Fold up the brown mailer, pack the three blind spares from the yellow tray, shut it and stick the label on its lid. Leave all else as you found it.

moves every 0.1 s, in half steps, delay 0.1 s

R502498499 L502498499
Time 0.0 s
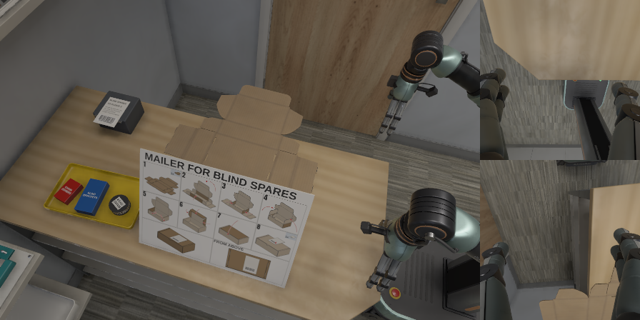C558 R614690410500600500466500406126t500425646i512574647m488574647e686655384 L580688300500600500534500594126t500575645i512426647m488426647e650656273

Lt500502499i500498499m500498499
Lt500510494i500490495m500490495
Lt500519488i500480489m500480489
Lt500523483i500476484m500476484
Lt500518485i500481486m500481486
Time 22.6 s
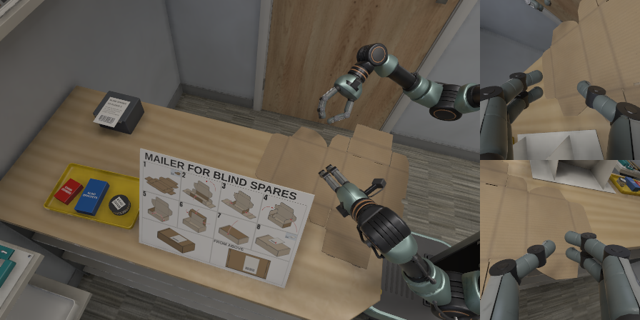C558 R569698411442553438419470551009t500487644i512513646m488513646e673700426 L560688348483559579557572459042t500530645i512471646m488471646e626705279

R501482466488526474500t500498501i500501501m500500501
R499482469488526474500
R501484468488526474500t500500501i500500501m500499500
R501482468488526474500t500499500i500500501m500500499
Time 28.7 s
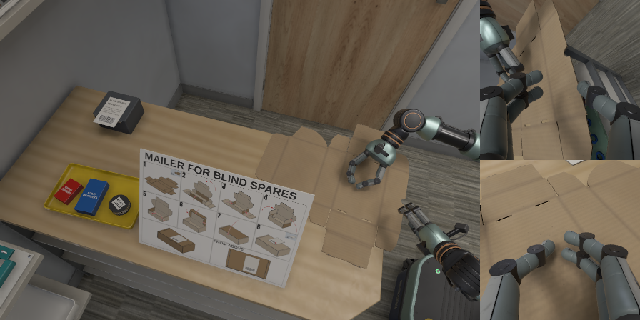C558 R589720365443562446435506575008t500485645i512513647m488509645e695686368 L618717333493558581551572453042t500530645i512471646m488471646e690710254

R503540497484520468500m500520507 L483550505499500498500
R503538497484518470500m500521507 L463520514
R503536497484518470500m500522507 L457490517
R505536496484520470500m500523507 L472468510
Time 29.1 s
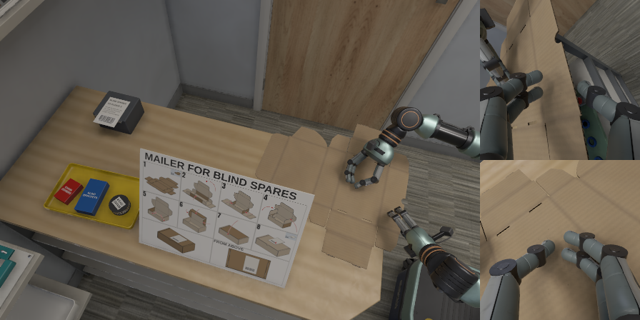C558 R588720366446566447448524582008t500485645i512513647m488508645e693683368 L613722335493559581552571453042t500531645i512471646m488471646e685709255

R507534495487516475500m500524508 L484454507
Rm500526508 L482446508t500497500
R510536493496502491500m500526508 L474446511t500495500
Rm500527507 L469454514t500493500
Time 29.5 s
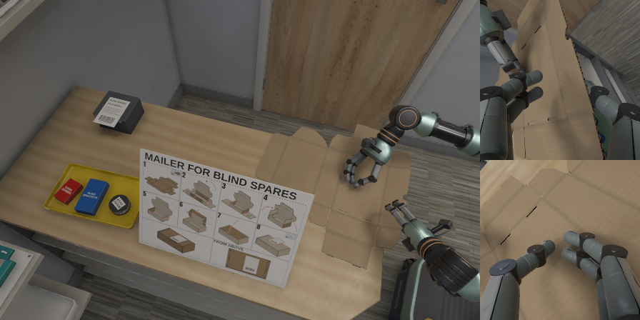C558 R587720366448567447456532584008t500485645i512513647m488509645e691681369 L610714336493559580552571453047t500535646i512471646m488471646e681708257

Rm500528507 L461460515t500492499
Rm500529507 L453468518t500491499
R508536494 L451480522t500490499
Rm500530507 L449490523t500489498
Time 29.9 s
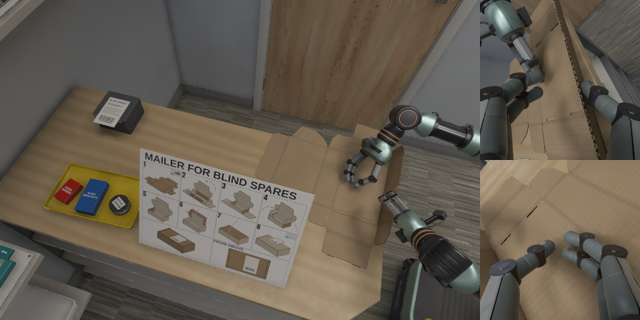C558 R587720366448567447456532584009t500485645i512513647m488510645e691681369 L601707340494559580552571452046t500534646i512471646m488471646e670704261

Rm500531507 L450498520t500489498
L453504518
Rm500532507 L478504505t500491498
Rm500533507 L518498481
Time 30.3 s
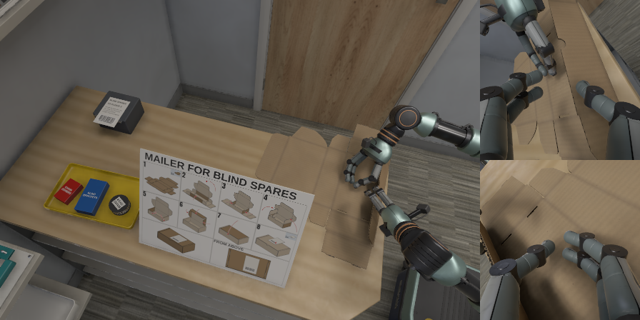C558 R587720366448567447456532584009t500485645i512513647m488510645e691681369 L594707343494559581552571452038t500526645i512471646m488471646e664701263

L541500458
Rm500534507 L542516442t500500501
Rm500534507 L522528436t500502501
Rm500534507 L501532432t500503501
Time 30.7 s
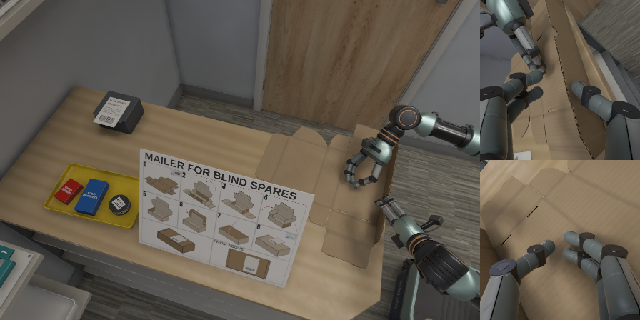C558 R587720366448567447456532584009t500485645i512513647m488510646e691681369 L601710332493559580552571453036t500524645i512471646m488471646e670706252

Rm500535507 L480524439t500504500
L468516453t500504500
Rm500536506 L463500479t500504500
L460484509
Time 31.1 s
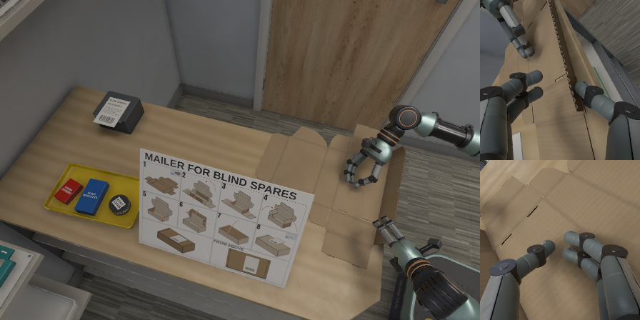C558 R588720366448567447456532584009t500485645i512513647m488511646e691681369 L596712322493559581552571453041t500529645i512471646m488471646e666704241

Rm500537506 L465478529
L470476542
L482482549t500499500
R507538497 L497486552
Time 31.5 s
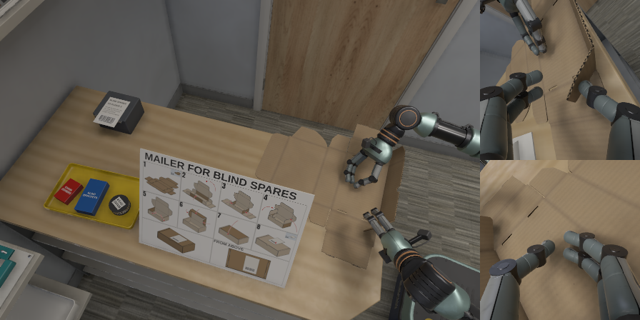C558 R588720366448567447456532584009t500485645i512513647m488511645e691681368 L590708330493559581552571452044t500532645i512471646m488471646e661701250

L510490548t500498500
Rm500537506 L520494539t500497500
L520500526
L510502513t500498500
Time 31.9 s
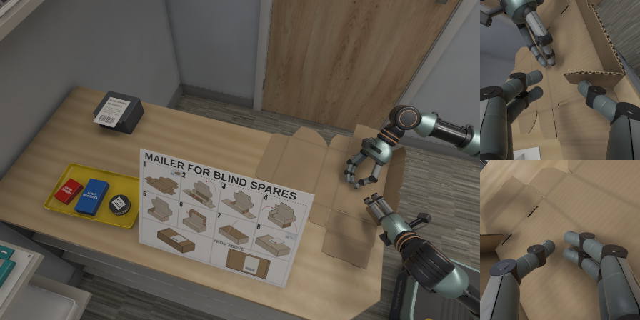C558 R588720366448567447456532584009t500485645i512513647m488511645e691681368 L594706338493559581552571452042t500530645i512471646m488471646e663702258

Rm500537506 L502502504
hold
Rm500537506
hold
hold
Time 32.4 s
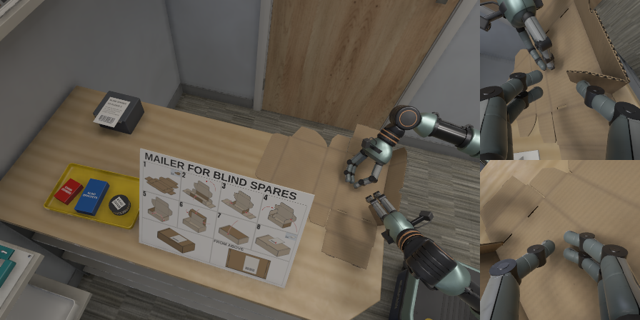C558 R588720365448567447456532584010t500485645i512513647m488511645e691681368 L594706338493559581552571452041t500529645i512471646m488471646e664702258

L497504503
Rm500538506
Lt500501500
L498502501
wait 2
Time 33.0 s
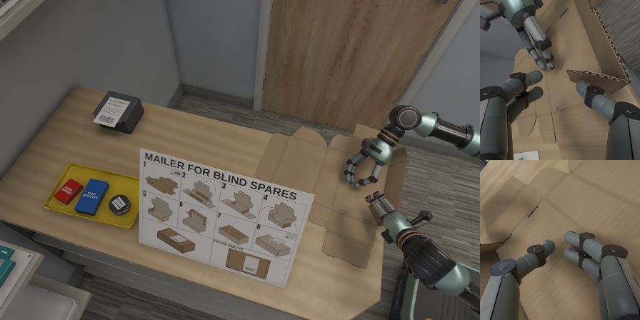C558 R588720365448567447456532584010t500485645i512513647m488512645e691682368 L594707338493559581552571452041t500529645i512471646m488471646e664702259

L483498477
L470494452499498498500t500501501
L462490444502490490500
L466490454505482482500t500499500
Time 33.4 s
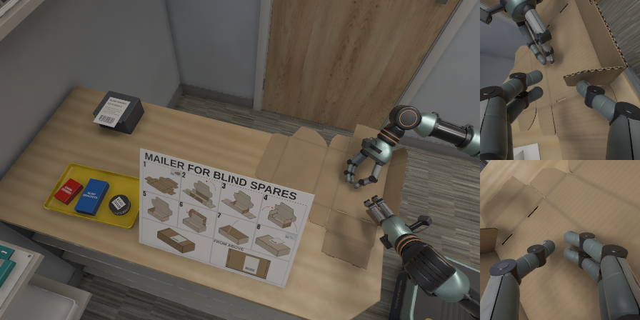C558 R588720365448567447456532584010t500485645i512513647m488512645e691682368 L590705331493559580553571453042t500530646i512471646m488471646e660701251

L473494468507476475500i500501500m500501500
L478496479506474473500i500499500m500499500
L478496484508474473500t500495499i500502500m500502500
L478496484507472475500t500499500
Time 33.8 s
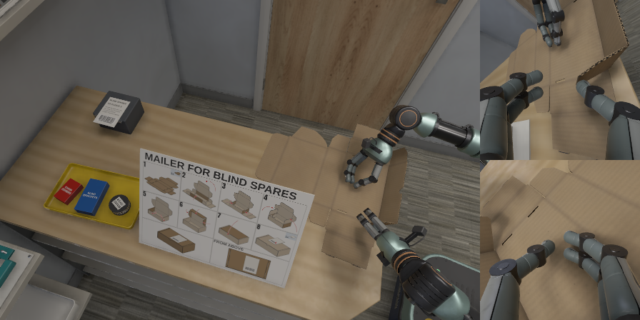C558 R588720365448567447456532584010t500485645i512513647m488512645e691682368 L586704325489557581569563465041t500529646i512471646m488471646e658700246

L481498487506474473500t500496499i500503500m500503500
L480498489506474473500t500501500
L479500492507474475500
L480502494508472473500t500501500i500499500m500499500
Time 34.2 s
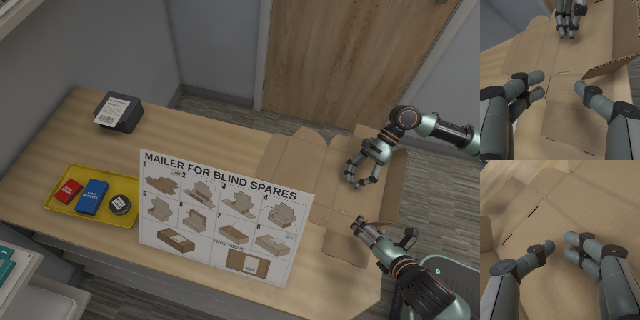C558 R588720365448567447456532584010t500485645i512513647m488512645e691682368 L581703322484556582587547485035t500526645i512474646m488474646e656699242

L479504496508472473500t500497500i500502500m500502500
L478504499506474473500t500499500i500501500m500501500
L477506502506474473500t500497500i500503500m500503500
L477506503506472473500t500500501i500501500m500501500
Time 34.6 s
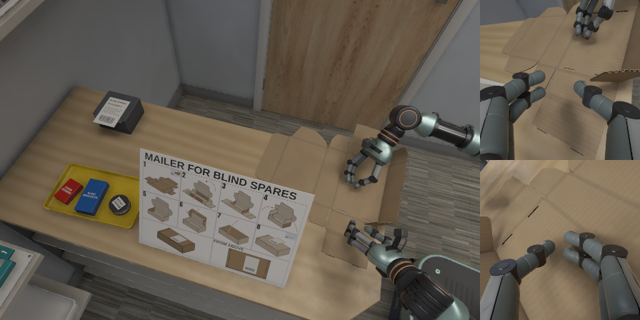C558 R588720365448567447456532584010t500485645i512513647m488512645e691682368 L577703321479555581596529505033t500525645i512475646m488475646e656699242

L478508505506472473500t500498500i500502500m500502500
L480510509507474475500t500500501i500500501m500499500
L479512511507474475500t500501500m500500501
L479510511508474473500t500499500
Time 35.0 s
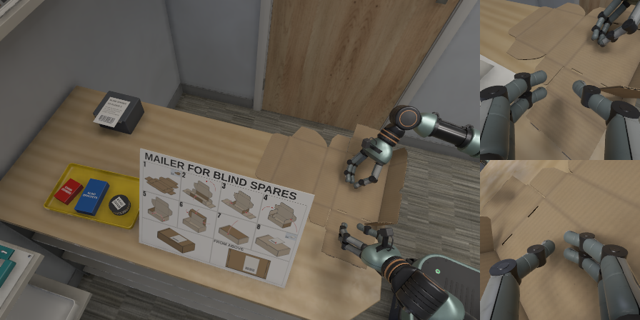C558 R588720365448567447456532584010t500485645i512513647m488512645e691682368 L572705322473556579596510526031t500524646i512476647m488476646e655698245

L477510512506474473500t500500499i500501500m500501500
L477512512506472473500t500499500
L478514514506472473500i500502500m500502500
L478512514507474475500i500502499m500501500
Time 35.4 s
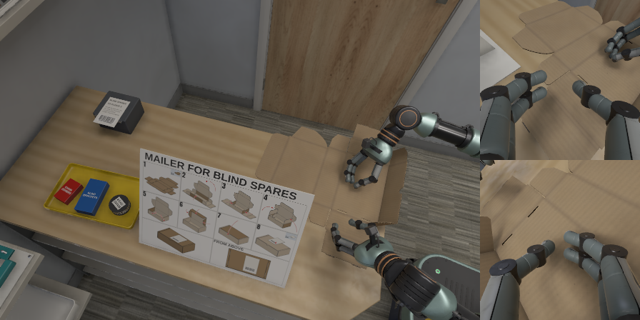C558 R588720365448567447456532584010t500485645i512513647m488512645e691682368 L568707324469558576589489544031t500524645i512476647m488476647e654697249

L478512514507474475500t500496499i500504499m500503499
L477512512506472473500t500499500i500501500m500501500
L477512512506472473500m500501500
L478514514506474473500m500499500
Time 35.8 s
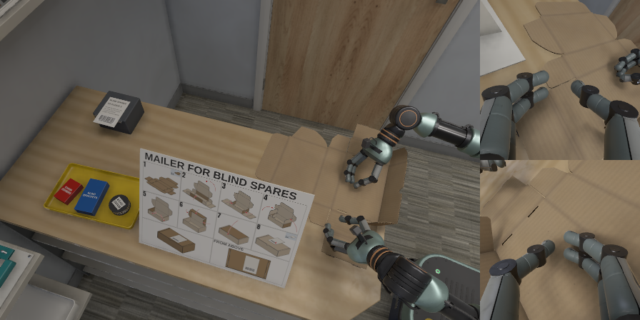C558 R588720365448567447456532584010t500485645i512513647m488512645e691682368 L564709326466560573577473557026t500522645i512479646m488478646e653696253

L478512514506474473500t500499500i500501500m500501500
L478512514506474473500t500499500i500501500m500500501
L478512514508472473500t500496499i500503499m500503500
L478512514508472473500t500499500i500501500m500502500
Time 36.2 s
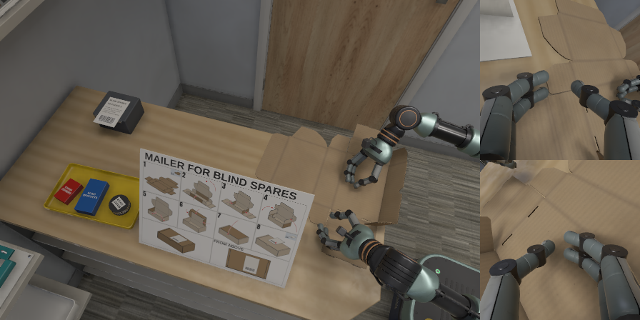C558 R588720365448567447456532584010t500485645i512513647m488512645e691682368 L559712329465564569555455570026t500522645i512479647m488478647e649693258

L477512512507474475500i500501500
L479512511505476476500
L486508508502484486500
L493504505500494496500
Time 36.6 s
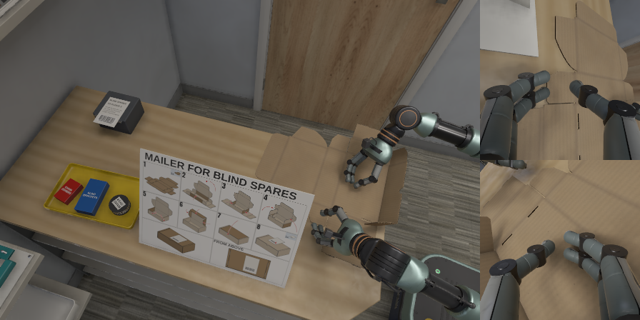C558 R588720365448567447456532584010t500485645i512513647m488512645e691682368 L555714331464566566534444575023t500521645i512480647m488480647e647690261

L498502501
hold
L498506501
L499526503
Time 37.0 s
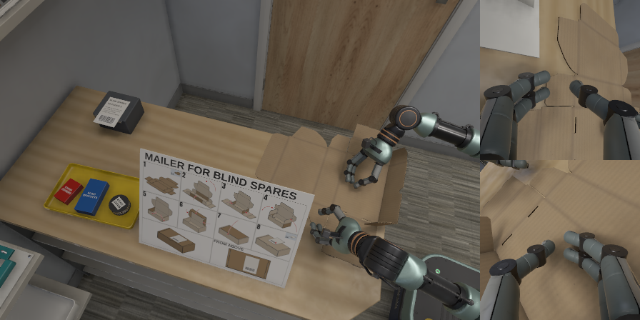C558 R588720365448567447456532584010t500485645i512513647m488512645e692682368 L555714332464567565531443576023t500521645i512480647m488480647e647689262

L503542507
L506534513
L506512519
L506506519
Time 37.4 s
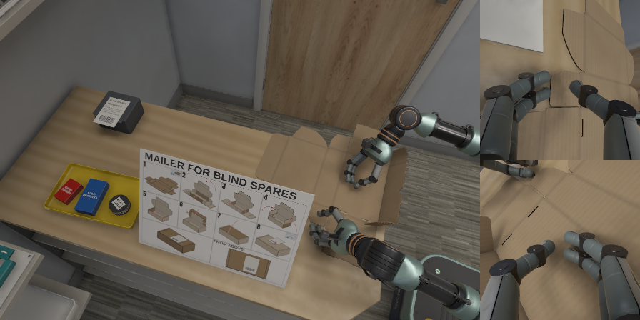C558 R588720365448567447456532584010t500485645i512513647m488512645e691681368 L556719333464567565532443576022t500521645i512480647m488482646e648690263

Rm500537506 L505502517m500498501
L505488515
L505470515
L504454518m500505499
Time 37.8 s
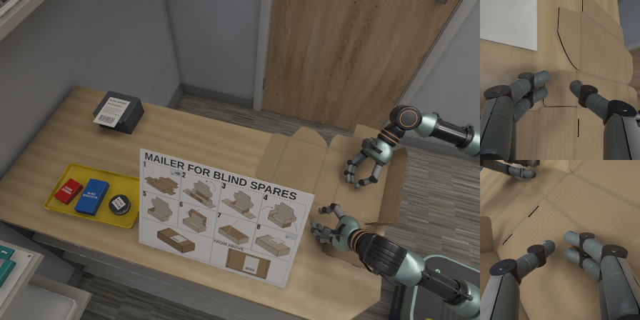C558 R588720365448568447456532584010t500485645i512513647m488512645e691682368 L557717335464567564531444577026t500521645i512480647m488474648e648690265

Rm500536507 L506450524m500508498
L510454533m500510498
L512464538m500511498
L515472544m500512498
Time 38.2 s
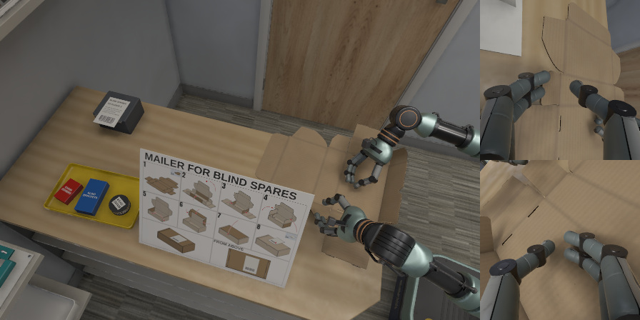C558 R588720365448568447456532584010t500485645i512513647m488512645e691682368 L558708338463567564531444577026t500521645i512480647m488474647e648688267

L518480547m500509498
L518482540m500505499
Rm500536507 L512478527m500501500
L504470489t500499500i500501500m500497501
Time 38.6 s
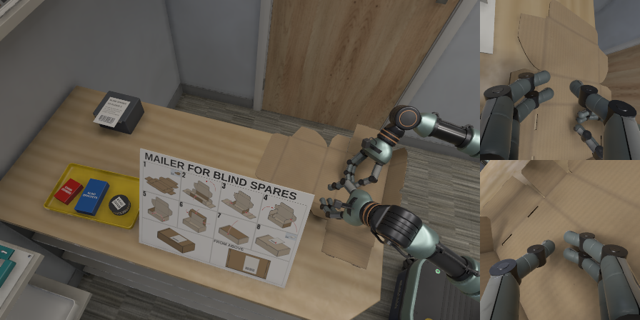C558 R587720365448567447456533584009t500485645i512513647m488511645e691682368 L562702347464567565531443576020t500521645i512480647m488486645e649687274

Rm500536507 L498464461m500496501
L495478465i500501500m500496501
L494494487
hold
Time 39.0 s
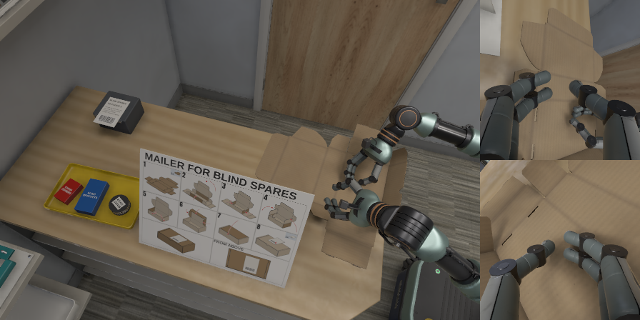C558 R588720365448567447456532584010t500485645i512513647m488512645e692682368 L562696342464567565531443576021t500520645i512481647m488483646e648687271

hold
L483522481m500499500
L468542462t500501500i500499500
L463556455m500499500
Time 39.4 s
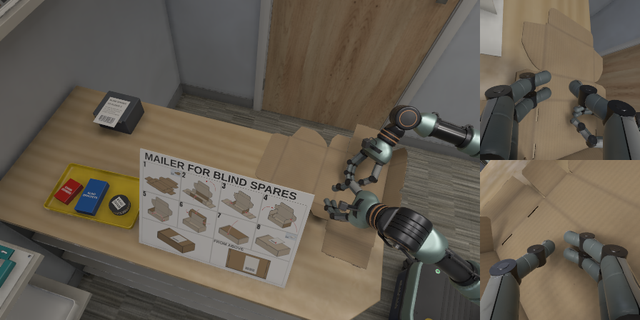C558 R588720365448567447456532584010t500485645i512513647m488512645e691682368 L561697340464567565531443576021t500520645i512481647m488482646e648687270

L468558462
L478562475
L487562490
L497556508
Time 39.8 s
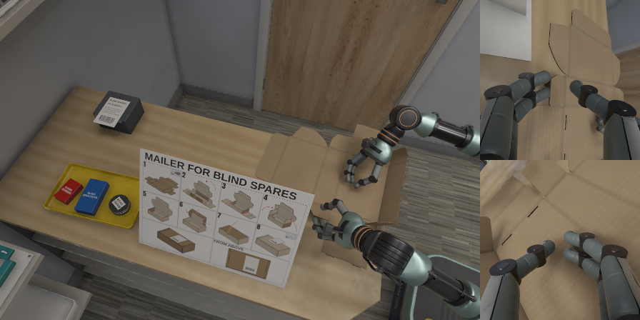C558 R588720365448567447456532584010t500485645i512513647m488512645e692682368 L555709332464567565531443576023t500521645i512480647m488481646e646688263

L505542522
L513518536
L518498547
L516476547
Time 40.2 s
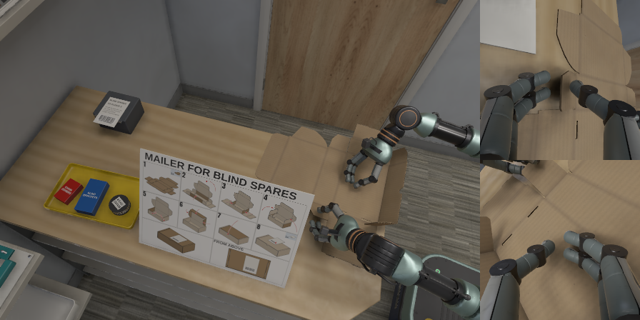C558 R588720365448567447456532584010t500485645i512513647m488512645e692682368 L556717337464567565531443576023t500521645i512480647m488481646e648689267

L515468544
L515470544
L519476548
Rm500535507 L520488550
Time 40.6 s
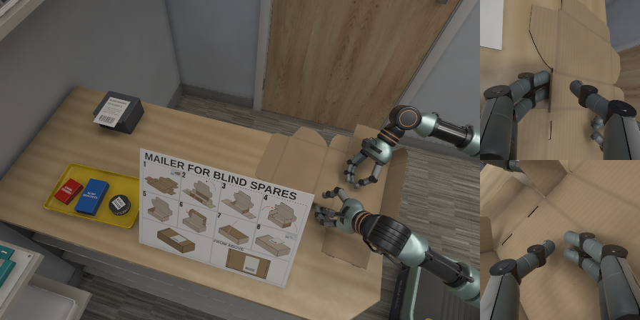C558 R588720365448567447456532584010t500485645i512513647m488512645e692682368 L560712345464567565531443576024t500521645i512480647m488480647e650688272

R507530497 L517494543
R507494497 L511472519
R507454501498502495500i500501500m500536506 L507446495501504502500
R501432517496512495500 L513446490500514509500t500496499i500503499m500504499
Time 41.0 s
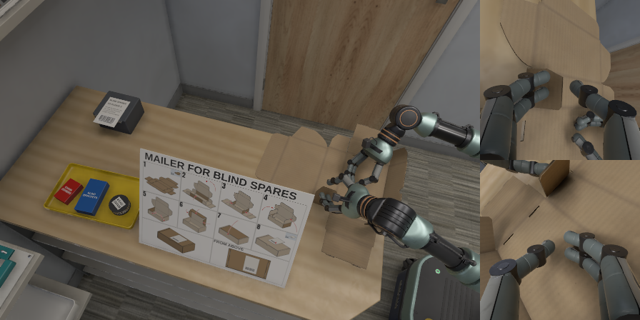C558 R588717365450568447457534584016t500485645i512513647m488524650e692682368 L563706353464567565532443576024t500521645i512480647m488479647e651687277

R500430530492524497500t500498500i500502500m500503499 L523466497498526516500t500494499i500504499m500504499
R504454540489530496500m500478497 L527482501497530519500t500495499i500504499m500504499
R504476544489534496500t500500499m500499499 L528492503496532521500t500495498i500504499m500504499
R500490546489536494500t500508497i500495498m500512497 L525498507498532521500t500503501i500500501m500500501
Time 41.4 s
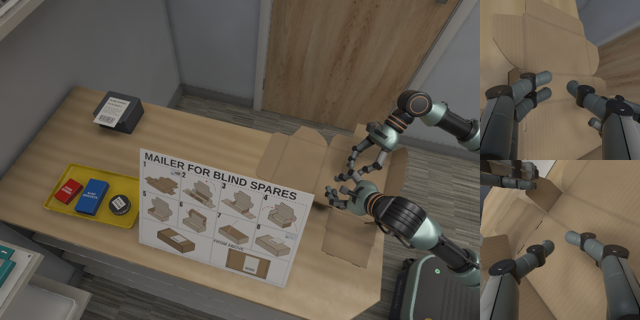C558 R588706372443567452473540588022t500484645i512514647m488532651e694683370 L567700352469564570551449570015t500516644i512483646m488483646e652688276

R499494546489536494500t500498500i500503500m500486496 L523500507498532521500t500502501i500498501m500498501
R498494545489534496500t500496501 L525500507497530519500t500503502i500499501m500499501
R499494546489534496500t500495501i500504500m500498498 L527498506497532519500
R500492546489534496500t500496501i500503500m500492498 L526496508497532519500t500497499i500503499m500503499
